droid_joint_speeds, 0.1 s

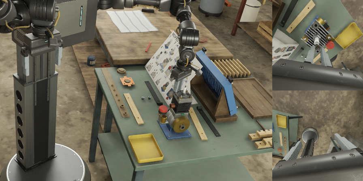R joints -29 146 45 97 -83 47 136, 477 -352 1391, 0 0 -100, 0 -100 0, 110. L joints 98 47 -113 93 -73 4 137, 535 393 1048, 0 0 -100, 4 -100 0, 21. Torso joints 887. Base. Camera 1392 -956 2086, -52 63 -57, 69 71 15

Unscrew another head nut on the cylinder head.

[0.00, 0.00, 0.00, 0.01, 0.00, 0.00, 0.00, 0.00, 0.09, -0.01, -0.15, 0.02, 0.10, 0.06, -2.16, 0.81, 0.001, 0.000, 0.000, 0.00]
